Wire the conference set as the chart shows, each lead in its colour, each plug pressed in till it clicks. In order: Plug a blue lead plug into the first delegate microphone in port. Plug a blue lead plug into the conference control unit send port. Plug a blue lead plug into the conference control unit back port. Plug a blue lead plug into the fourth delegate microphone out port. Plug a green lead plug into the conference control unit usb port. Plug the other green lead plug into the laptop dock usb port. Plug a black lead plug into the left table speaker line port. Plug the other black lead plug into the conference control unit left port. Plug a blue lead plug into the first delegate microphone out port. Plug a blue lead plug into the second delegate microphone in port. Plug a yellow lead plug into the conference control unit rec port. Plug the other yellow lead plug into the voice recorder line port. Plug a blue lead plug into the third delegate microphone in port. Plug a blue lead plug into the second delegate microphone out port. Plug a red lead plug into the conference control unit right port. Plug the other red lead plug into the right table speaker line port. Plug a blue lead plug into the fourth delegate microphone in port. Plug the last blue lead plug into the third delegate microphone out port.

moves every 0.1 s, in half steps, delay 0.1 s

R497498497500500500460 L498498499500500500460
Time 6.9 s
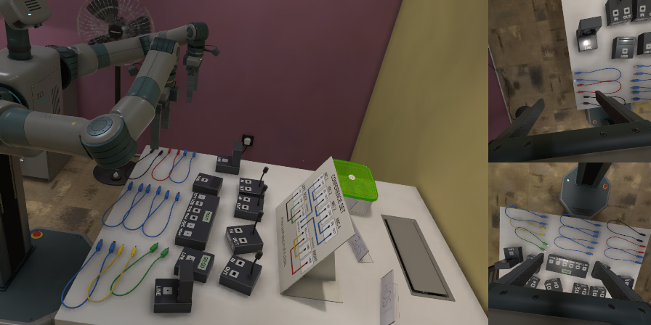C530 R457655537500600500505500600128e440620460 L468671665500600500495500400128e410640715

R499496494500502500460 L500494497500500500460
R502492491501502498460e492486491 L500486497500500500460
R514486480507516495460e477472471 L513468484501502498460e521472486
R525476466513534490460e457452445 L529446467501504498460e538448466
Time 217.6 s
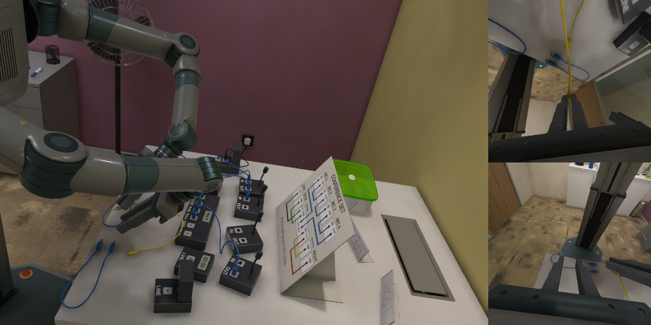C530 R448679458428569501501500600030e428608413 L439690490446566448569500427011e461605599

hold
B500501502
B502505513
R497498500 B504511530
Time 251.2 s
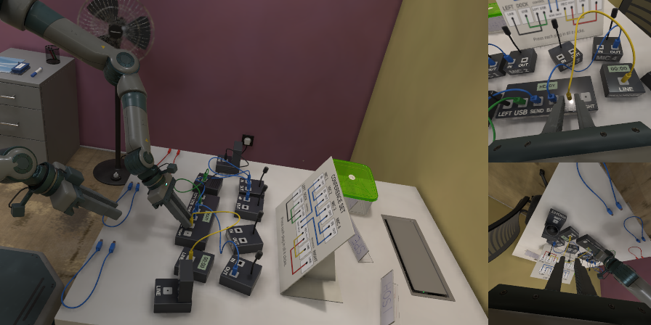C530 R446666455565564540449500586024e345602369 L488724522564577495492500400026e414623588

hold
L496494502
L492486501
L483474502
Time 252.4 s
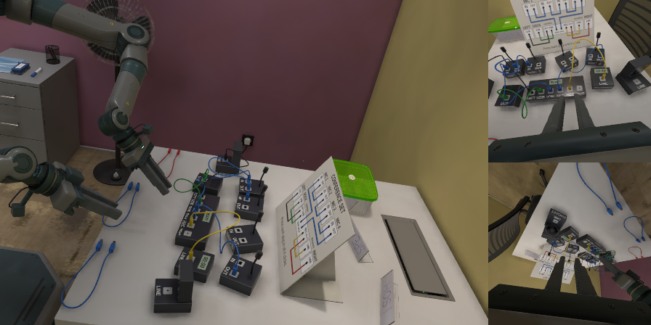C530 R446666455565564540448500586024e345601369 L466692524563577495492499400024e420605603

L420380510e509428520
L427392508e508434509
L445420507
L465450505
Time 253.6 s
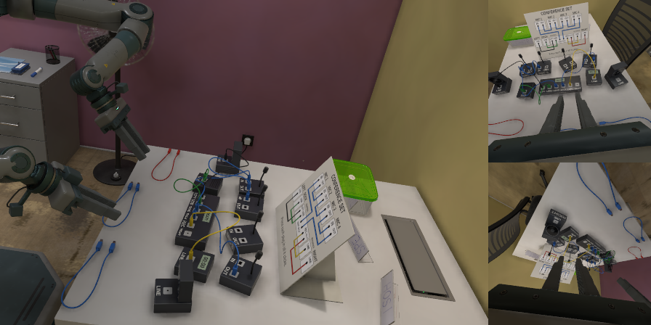C530 R445665454565564540449500586030e344601368 L448666525563577495492500400030e421588608

R412534503 L444450531503500505500e498466522
R406552540505502504500 L437462539506500515500
R408564575517506517500 L436480544510502529500
R416564594530512532500 L439492546516502541500
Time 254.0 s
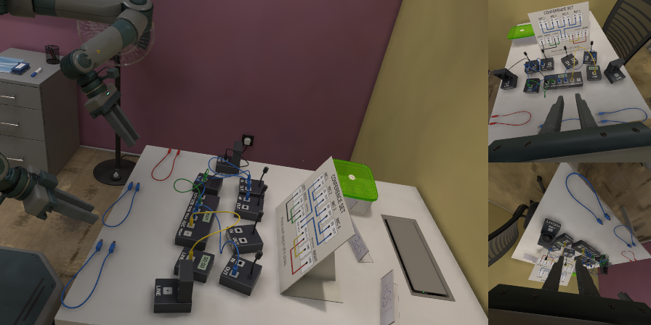C530 R430672456565565540449498586030e336601366 L438658531559581496492501400030e421583611

R428556598537514540500e531548522 L443498541516502547500e494462521
R437546590536516542500 L448500535516502544500e496470515
R454532566526512534500 L461500522510502532500e497478513
R472518541516508521500 L473500514506502521500
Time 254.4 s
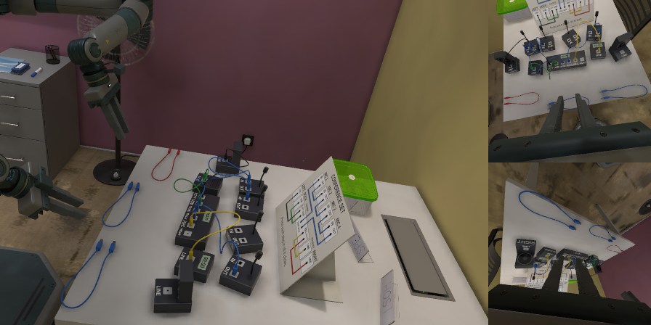C530 R418682472553569549461469587030e339610369 L429658537537593504489508401030e420577616

R486506520507502511500
hold
hold
hold
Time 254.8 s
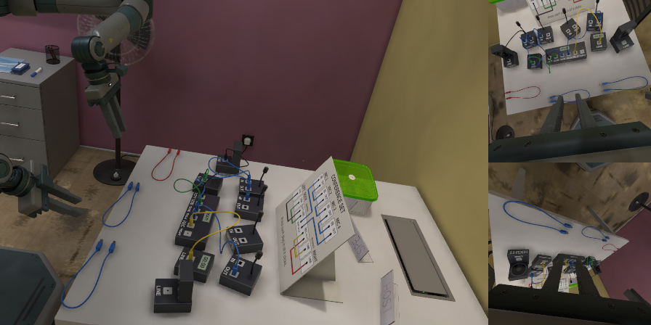C530 R415684476550570551465462586030e341613371 L427658538531595505488509401030e420575617

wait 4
L499500504
hold
hold
hold
B501500499
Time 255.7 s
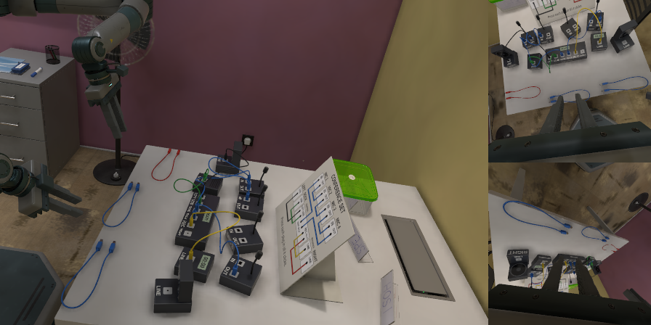C530 R415684476549570551465462586030e341613371 L427658539531595505488509401030e420575617

L497498500 B506503492
B516509479
B528514465
B538519453
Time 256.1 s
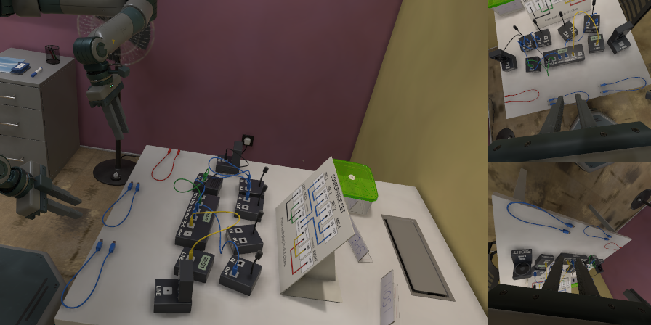C530 R417683473552570549469462587030e340613371 L431658535531595504484509402030e425576615

B546522444
B551524437
B553524434
B551524436
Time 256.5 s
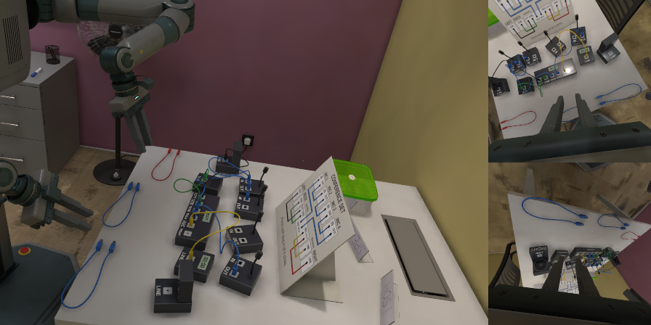C530 R428684461559570540484462591030e334613373 L452658520531595498467509406030e456576601

B547522441
L496496502500500500500 B540519449
B531515461
B520510475
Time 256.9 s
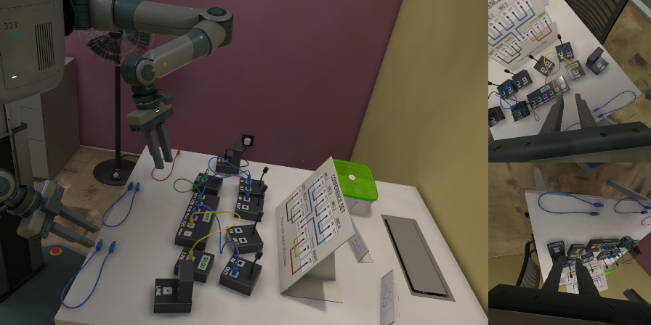C530 R434684448565570529499462592030e326613377 L468658502530595494452509413030e487575579

B509505489
hold
hold
hold
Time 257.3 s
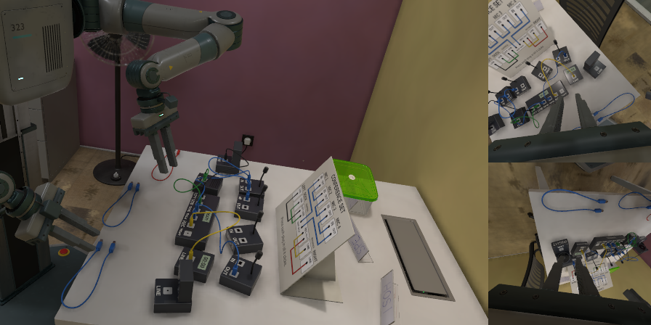C530 R435684446566570527502462592030e324613378 L470658498530595493449509414030e495575573

hold
hold
hold
hold
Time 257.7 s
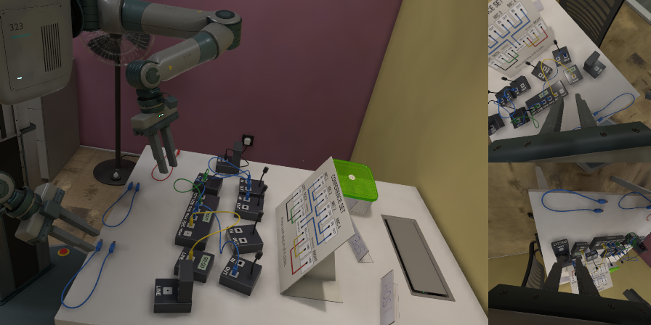C530 R435684445566570528502462592030e325613378 L471658498530595493450509414030e495575573

hold
L497498503
hold
hold
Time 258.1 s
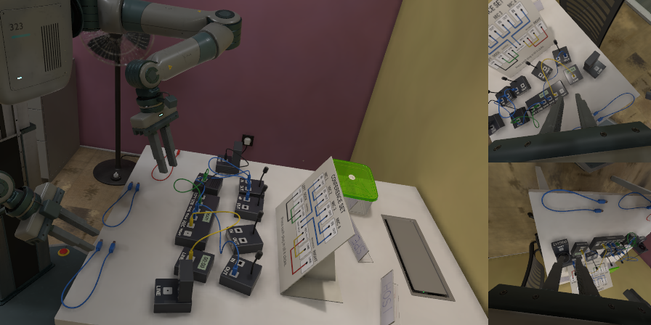C530 R435684445566570527502462592030e325613378 L470658498530595493449509414030e495575573

R500500510503502503500 L498498506502500501500
R497506523511504506500 L493498512505500507500
R492516551523508516500 L484500523513502516500
R490526579538514526500 L475502537523504526500
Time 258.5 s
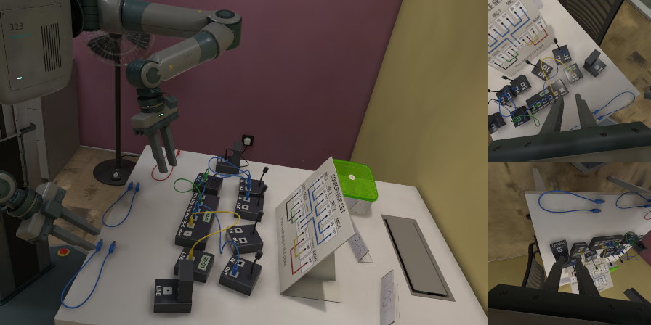C530 R435685448565571529505458591030e325614379 L470658499528596494449510414030e495575573

R488536609549520538500 L467504550528504536500
R489542628557524547500 L462504557533504542500
R489544638560526554500 L456502560533504548500
R490542642559528558500e585572538 L454502560535506549500
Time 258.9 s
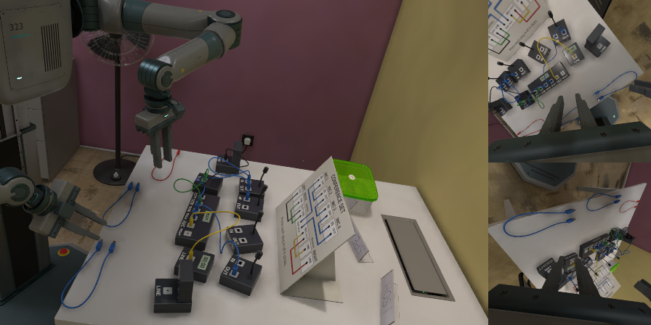C530 R433691466552573544527437572030e334623381 L464659507507599511445513418030e495576575

R492542643555528563500 L452500562534504551500
R493540649549526566500 L454502563532504549500
R493540651547526569500 L453500565532504549500
R494540653541524570500 L454500566531504548500
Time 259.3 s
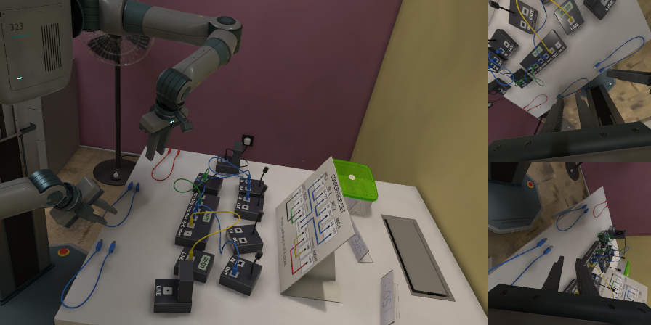C530 R432699492533572561563435542030e349636389 L456659518478592531438511422030e495581577

R497540652537524569500 L451500566529504547500
R500538652533522568500e591574594 L451500566527502546500
R501538651528518567500 L451500566524502543500e497544516
R503540649522516565500 L451500566521502540500
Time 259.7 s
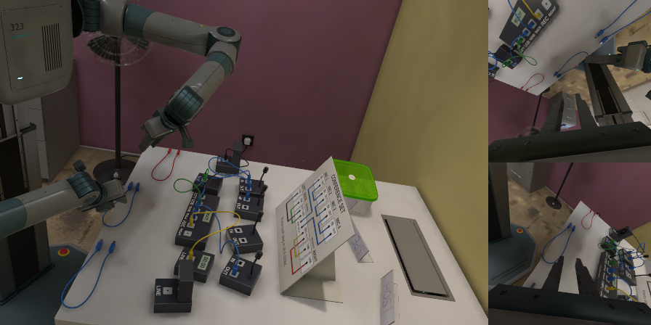C530 R432707519513566574591462518030e364651404 L448660529454575547434506425030e495589579

R504542647517514558500 L453500567518500535500
R505544643512512549500 L452502569514500527500
R506546632508508532500 L452504569510500516500
R507546614505504519500 L453504565
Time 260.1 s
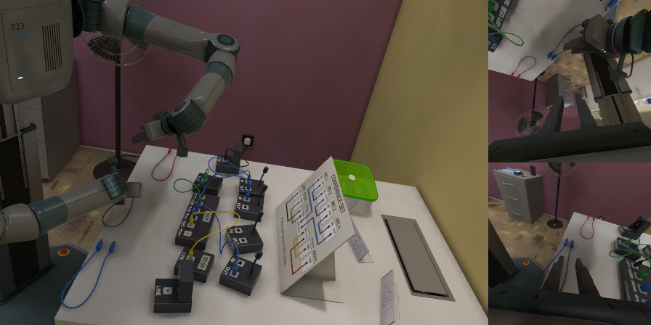C530 R433715545497559581600494508030e378662425 L440660541440559554433500426030e495596584

R505546589 L457504556
R505540561 L466502545
R500528531 L476502529
R500512513 L486500517
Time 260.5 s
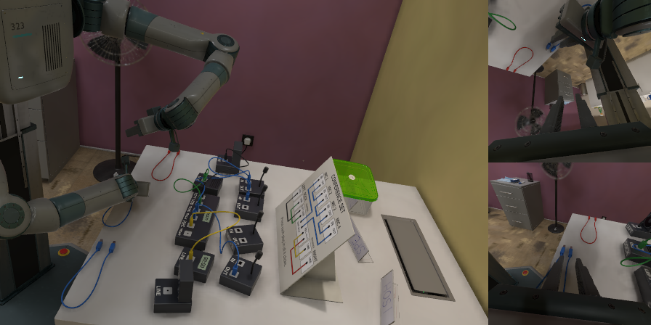C530 R434723560494557582600500507030e383668441 L433661551439558555433500426030e494598592

hold
hold
R497498500
L497498500499500502500
hold
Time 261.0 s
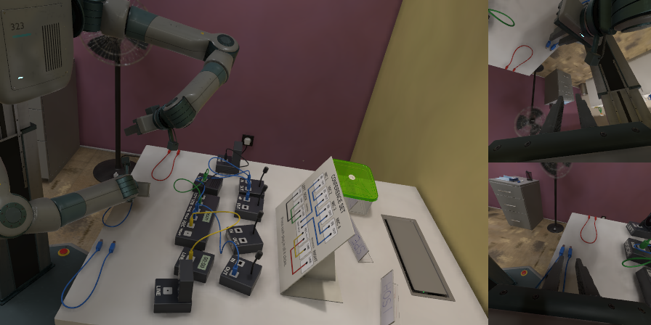C530 R434724561495558582600500507030e384669443 L432661553439558555433500426030e494599594

hold
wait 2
R498498499
R498498496 L495498496
hold
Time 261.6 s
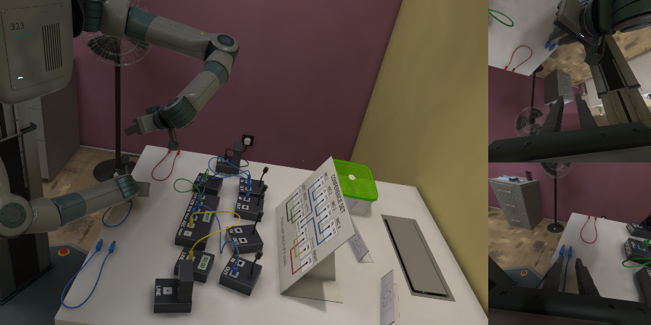C530 R434724561495558582600500507030e383669443 L432661553439558554433499426030e494599595

hold
R498498499
hold
hold
R499498507500500500491
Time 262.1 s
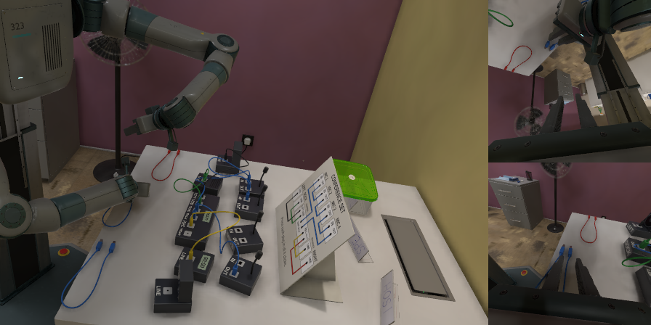C530 R434724561495558582600500507030e383669442 L432661552439558554433499426030e494599594

R499498517
R497502539
R497510554
R497522564500502500500
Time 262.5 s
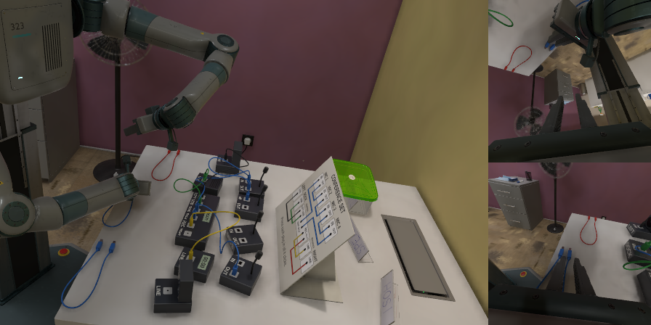C530 R434724565494557582600500507021e384669444 L432661552439558554433499426030e494599594

R498534563
R498540550
R499538533
R498530519
